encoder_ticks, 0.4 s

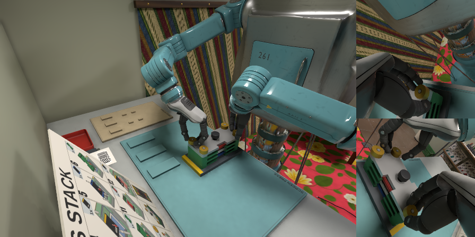R joints 70 21 -72 78 97 -75 -66, 455 -25 97, 0 0 -100, -43 90 0, 16, tips 13 31 124, 25 62 125, 6 64 125. L joints 57 27 -68 108 89 -82 -58, 317 27 96, 0 0 -100, 66 75 0, 30, tips 16 -24 124, 24 -69 125, 6 -69 125. Torso joints 322. Base. Camera 752 323 443, -49 -70 -52, -82 57 0
2841,2282,1225,2935,3155,1194,1295,16,13,31,124,25,62,125,6,64,125,2701,2350,1269,3281,3056,1120,1383,30,16,-24,124,24,-69,125,6,-69,125,322,0,0,2048

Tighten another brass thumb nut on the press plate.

2821,2355,1212,3074,3048,1330,1581,1,16,56,115,22,49,121,5,52,121,2701,2350,1269,3281,3057,1119,1382,30,16,-24,124,24,-69,125,6,-69,125,321,0,0,2048
